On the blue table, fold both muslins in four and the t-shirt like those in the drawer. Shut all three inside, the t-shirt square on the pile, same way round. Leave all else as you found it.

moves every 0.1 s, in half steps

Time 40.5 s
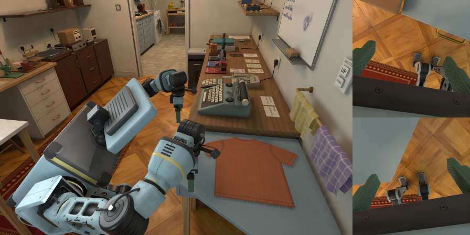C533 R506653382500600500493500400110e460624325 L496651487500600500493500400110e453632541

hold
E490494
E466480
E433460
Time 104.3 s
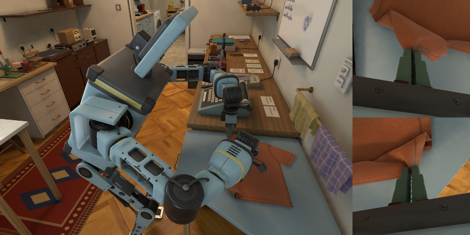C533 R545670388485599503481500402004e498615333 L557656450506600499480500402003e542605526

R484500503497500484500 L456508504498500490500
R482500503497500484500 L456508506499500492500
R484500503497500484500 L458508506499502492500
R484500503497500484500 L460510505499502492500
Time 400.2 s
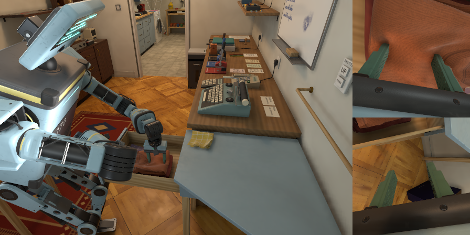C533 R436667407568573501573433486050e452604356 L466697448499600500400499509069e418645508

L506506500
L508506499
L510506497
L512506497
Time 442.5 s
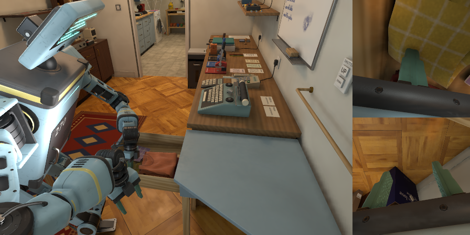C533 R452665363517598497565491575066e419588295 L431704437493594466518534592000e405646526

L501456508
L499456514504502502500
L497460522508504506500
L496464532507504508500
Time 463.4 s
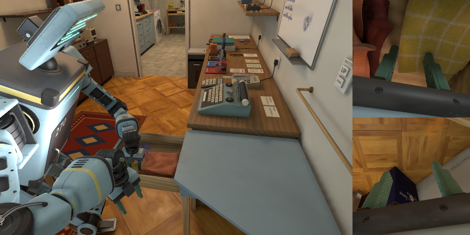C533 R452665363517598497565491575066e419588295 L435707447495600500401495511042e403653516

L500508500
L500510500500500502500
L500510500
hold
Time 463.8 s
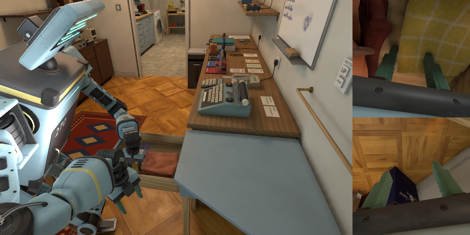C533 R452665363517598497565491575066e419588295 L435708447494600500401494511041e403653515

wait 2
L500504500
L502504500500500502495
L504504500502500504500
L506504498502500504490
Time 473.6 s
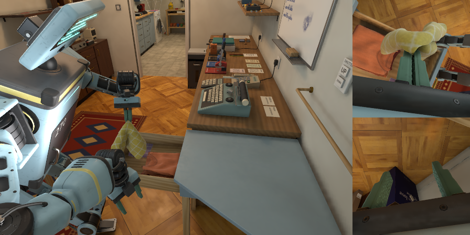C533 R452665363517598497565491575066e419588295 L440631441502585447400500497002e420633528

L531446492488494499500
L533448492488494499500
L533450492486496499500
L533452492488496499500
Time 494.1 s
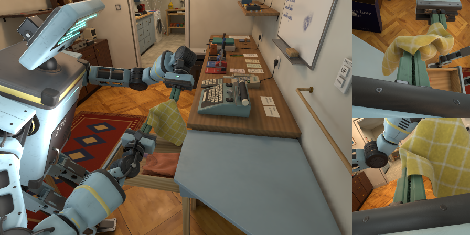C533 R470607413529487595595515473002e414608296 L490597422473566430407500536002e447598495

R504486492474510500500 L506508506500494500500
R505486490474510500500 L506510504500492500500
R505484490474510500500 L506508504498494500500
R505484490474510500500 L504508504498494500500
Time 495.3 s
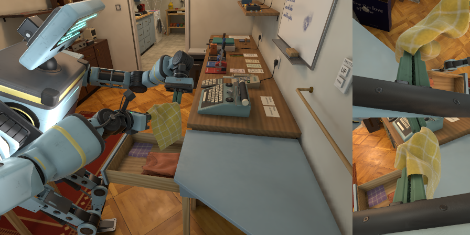C533 R473597406549540577586492449002e414565294 L493603425483565425402500522002e445605501

R505486490480508501500e500474506 L504508502500494500500
R502490492484506501500e502484506 L502504502
R502494496490504499500e502494502 L502502502500498500500
R500496498
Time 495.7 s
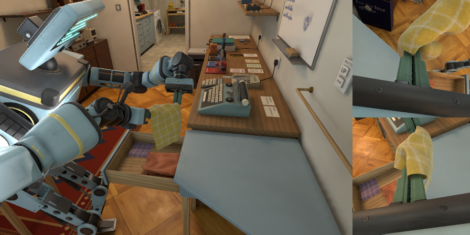C533 R473595405552548571584487447002e414561295 L494604426485564425402500519002e444606502

R500498500
hold
hold
hold
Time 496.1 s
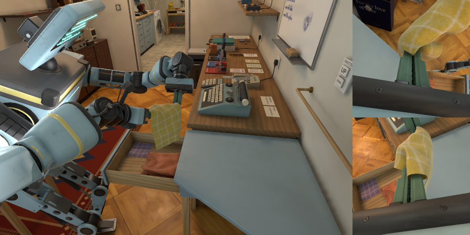C533 R473595405552548571584487447002e414561295 L494604426485564425402500519002e444606502

hold
R502500500
hold
R502500500
hold
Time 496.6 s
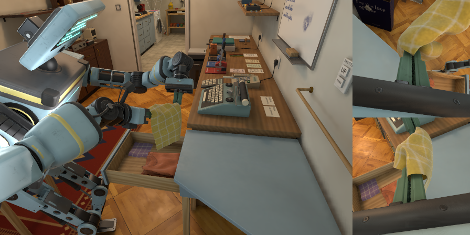C533 R474595405552548571584487447002e414561295 L494604426485564425402500519002e444606502

hold
hold
L500500500500500500528
hold
hold
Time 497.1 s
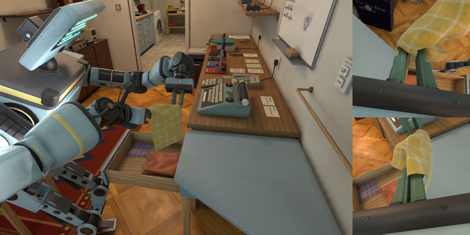C533 R474595405552548571584487447002e414561295 L494604426485564425402500519023e444606502

hold
hold
hold
hold
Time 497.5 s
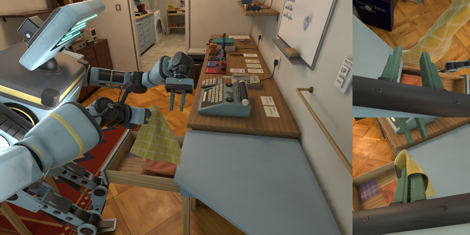C533 R474595405552548571584487447002e414561295 L494604426485564425402500519030e444606502

hold
hold
hold
R502496498496500498500 L503492510
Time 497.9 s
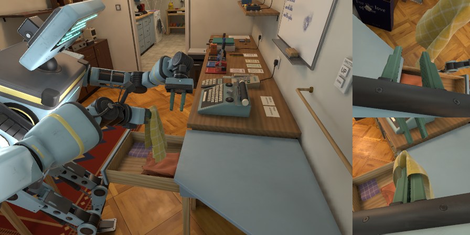C533 R474595404552548571584486447002e414561295 L494604426485565425402500519030e444606502

R504494494490500495500e502496502 L507484520
R506492492484500493500e506500504 L508478531
R508490493480500493500e508496506 L508476537
R511488491476498493500e511494511 L507476543
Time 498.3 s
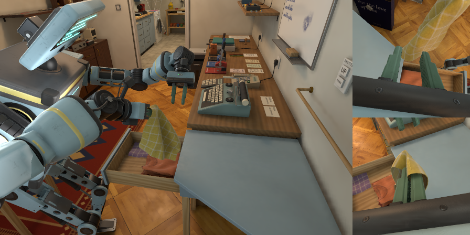C533 R475593403554554564583476450002e415560296 L496599433485564425402500519030e445603504

R513488491475498490500e513494511 L507478545
R513490491475500488500e515494513 L505488542502500498500
R513492489475500490500 L501500542506498496500
R515492489475500490500 L499502542510498495500
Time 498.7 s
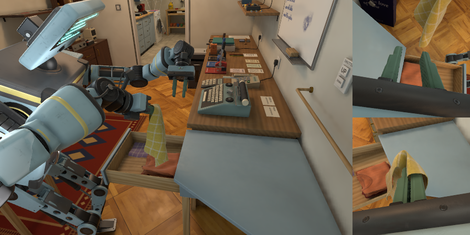C533 R478591400558562553582461457002e418558299 L497597443487567427402501518030e444600509

R515492491475500488500e513484517 L495506542514498495500
R515492491473498488500e517492517 L491508542514498495500
R515494491475498490500e515490517 L487510541512496493500
R517494491475500490500e513484517 L484512539512496493500
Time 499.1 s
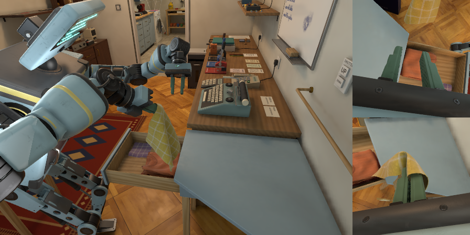C533 R481589398562567541578447468002e421555302 L495598452493575434401505516030e442601516

R517492491475500490500e517488519 L480514539514498495500e483498543
R517492491475500490500e519494519 L478518539514498495500e479492551
R517494491475500490500 L474520538512498495493e477500549
R519496491475498490500 L470526538512498495500
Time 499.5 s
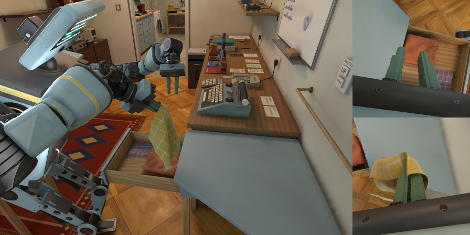C533 R485588396567569528574436480002e425553307 L489603461497581442401507515023e438601526

R519494491475498488500 L466528538512498495500
R519494491475500488500 L462532536512498495500
R518496493475500490500e517492521 L460538534514498495500
R518496493477500491500e519502519 L460540532512498495500
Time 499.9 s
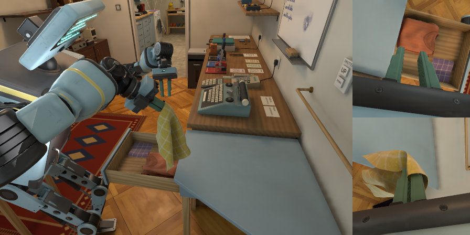C533 R489586395572568515569428494002e428550311 L481611469503587451402511514023e431605536

R518498493479498491500e515502515 L462538528510498495497
R514500495482498493500 L467534522508498497500
R508498497486500495500 L475526516506500498500
R504500498 L487514509504500498500
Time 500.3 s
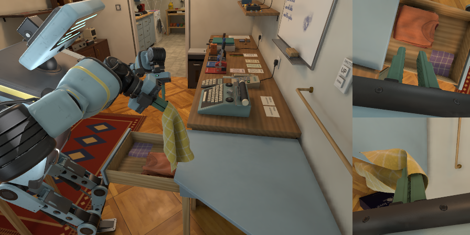C533 R491586393575566508566425503002e430550314 L474617473506589456402513513020e424608542

hold
hold
hold
hold
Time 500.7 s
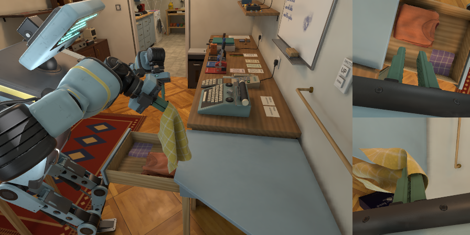C533 R492586393575566508566425503002e430550315 L474617473506590456402513513020e424608543

hold
hold
hold
hold
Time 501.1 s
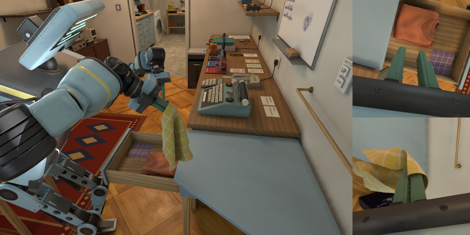C533 R492586393575566508566425503002e430550315 L474617473506590456402513513020e424608543

hold
hold
hold
hold
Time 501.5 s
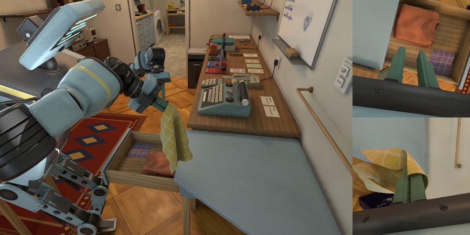C533 R492586393575566508566425503002e430550315 L474617473506590456402513513020e424608543

hold
hold
hold
hold
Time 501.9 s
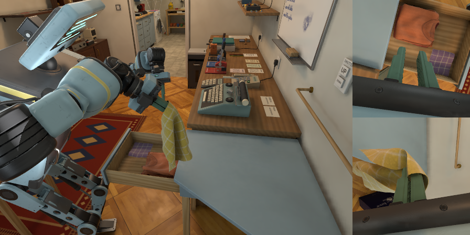C533 R492586393575566508566425503002e430550315 L474617473506590456402513513020e424608543

hold
hold
hold
hold
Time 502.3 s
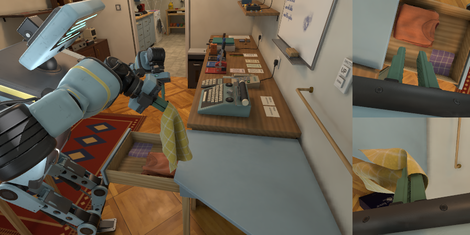C533 R492586393575566508566425503002e430550315 L474617473506590456402513513020e424608543

hold
hold
hold
hold
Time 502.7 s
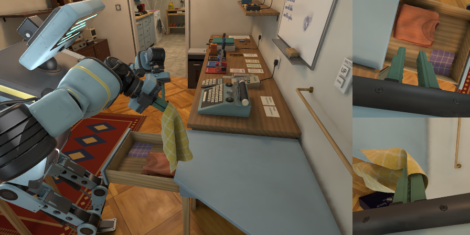C533 R492586393575566508566425503002e430550315 L474617473506590456402513513020e424608543

hold
hold
hold
hold
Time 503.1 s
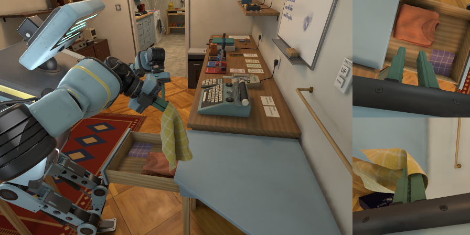C533 R492586393575566508566425503002e430550315 L474617473506590456402513513020e424608543

hold
hold
hold
hold
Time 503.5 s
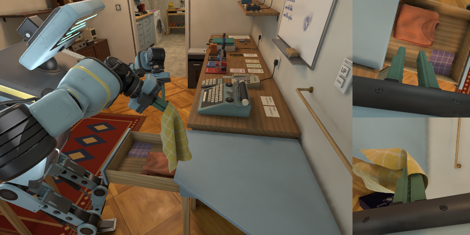C533 R492586393575566508566425503002e430550315 L474617473506590456402513513020e424608543

hold
hold
hold
hold
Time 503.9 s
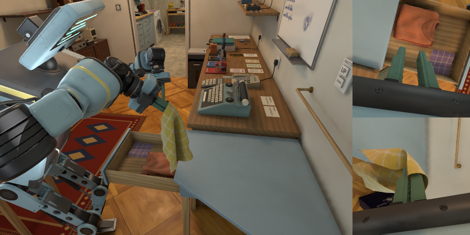C533 R492586393575566508566425503002e430550315 L474617473506590456402513513020e424608543

hold
hold
hold
hold
hold
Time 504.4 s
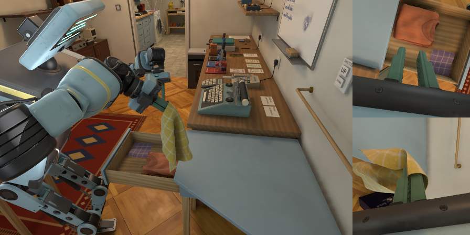C533 R492586393575566508566425503002e430550315 L474617473506590456402513513020e424608543

hold
hold
hold
hold
R500500500502502502500 L489508513
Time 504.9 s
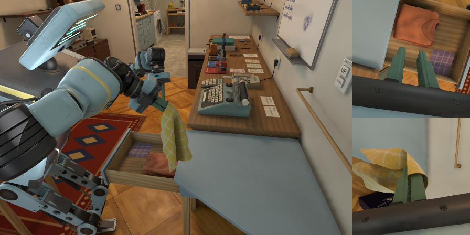C533 R492586393575566508566425503002e430550315 L474617473506590456402513513020e424608543

R500500500506504504500 L478518529
R500498500509506509500 L469526542498500500500
R502500500513508511500 L461532552496500500500
R502500500515508513500 L452538557
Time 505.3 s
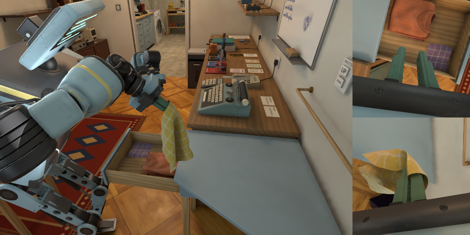C533 R492586393571570510571430493002e430550314 L466624483506589455402513513020e413611551

R500500502515510513500 L450542559496500500500
R500500500515510513500 L448542557
R502500500515510513500 L446544555496498500500
R502500500517510513500 L447544549
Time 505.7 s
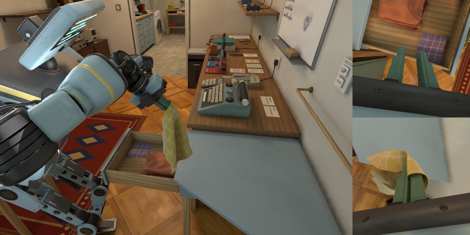C533 R492586394564575514576439479002e431551314 L455634496507588452402514511020e393610563

R502500502517510513500 L445546547498500500500
R504500500515510513500 L445546543496500502500
R504500502515510513500 L443548539
R502500502517510513500 L444548533496500500500
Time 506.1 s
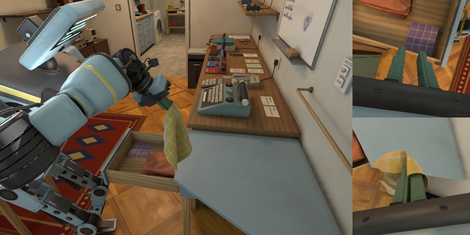C533 R493586394558580519580450466002e431553313 L443644505507587450402514511020e374598571

R502500500517510513500 L444548529
R502500500515510513500e498500498 L442548524498498500500
R504500502515510513500 L441550520496498500500
R504500504517510513500 L437550516e478428497
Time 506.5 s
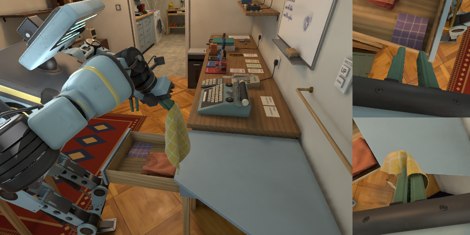C533 R493586394551582525581463454002e431554313 L430655510507585448402515510020e366577572

R504502502519512515500 L433550512498498498500e484446493
R504500500519512515500 L429552512496498498500e486458493
R504500500519512515500 L425554511e488472495
R504500502519512515500 L433556508498500498500
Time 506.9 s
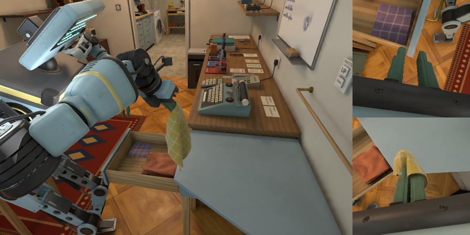C533 R494586395544584533580480443002e431556312 L414667512509584446402516509020e362568571

R506500504519512515500 L444558505498498498500
R504500504519512515500 L460562502502498496500
R502500502517510515500 L476562497506498494500
R500500500513508511500 L487554487508498495500
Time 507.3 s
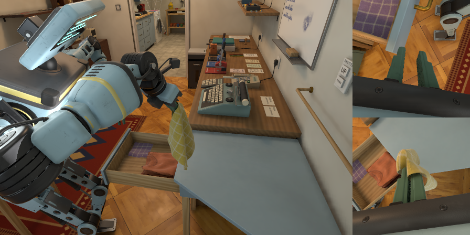C533 R495586395538583541576497435002e432559311 L406681512513585448402520508020e363573572

R500500500511506509500 L491544481510498497500
R500500500510506507500 L493536480510498497500
R500500500508506506500 L495536480508500495500
R500500500508504506500 L497536478508500495500
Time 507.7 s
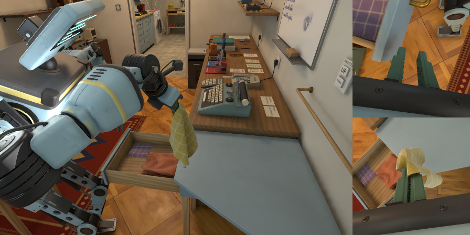C533 R495586396535582545573506432002e432560310 L405690507516587454403523508020e364583573

R500500498506502504500 L501526484506498496500
R500500498
hold
L500500500
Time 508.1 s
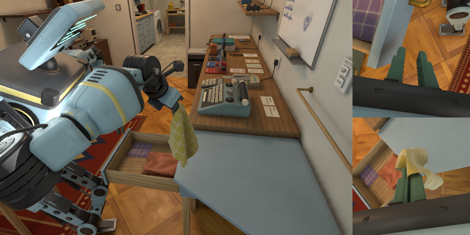C533 R495586395535582546572508431002e431561310 L405692506518588456403524508020e364588573

hold
hold
hold
hold
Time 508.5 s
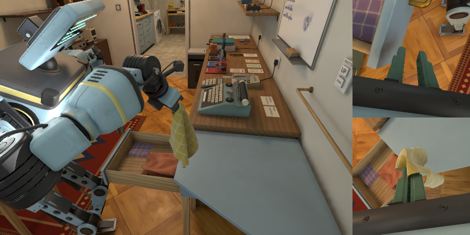C533 R495586395535582546572508431002e431561310 L405692506518588456403524508020e364588573

L506500500
L510500499
L514500497
L518500497
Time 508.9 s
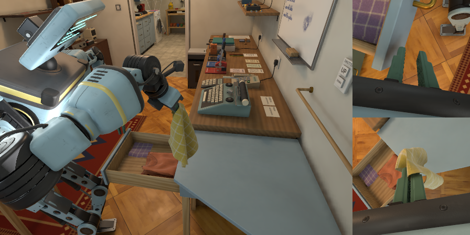C533 R495586395535582546572508431002e431561310 L408692505518588456403524508020e364589572

L522500495
L522500495
L522500497
L526500496
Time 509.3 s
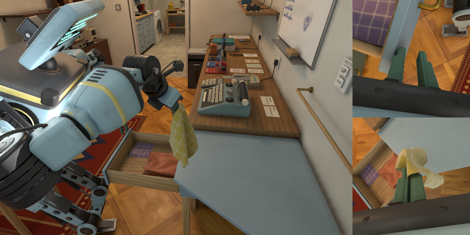C533 R495586395535582546572508431002e431561310 L412692504517588456403523508019e365592572

L528500496
L528500496
L526500496
L526500498
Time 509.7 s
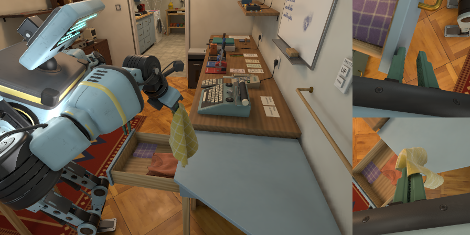C533 R495586395535582546572508431002e431561310 L417692503517588456403523508019e366596572

L526500498
L526500498
L526502498
L524502498
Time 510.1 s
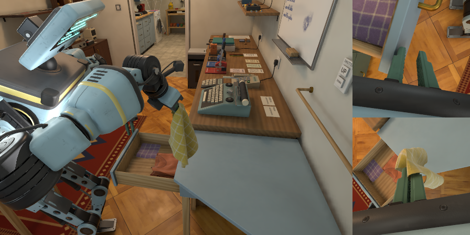C533 R495586395535582546572508431002e431561310 L423692502517588456403523508019e367600571

L518502499
L514500499
Le496510498
hold
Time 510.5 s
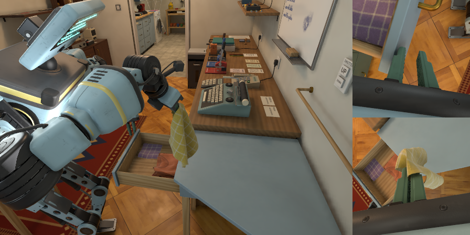C533 R495586395535582546572508431002e431561310 L425692502517588456403523508020e367603570

hold
hold
L510500501
L518500499
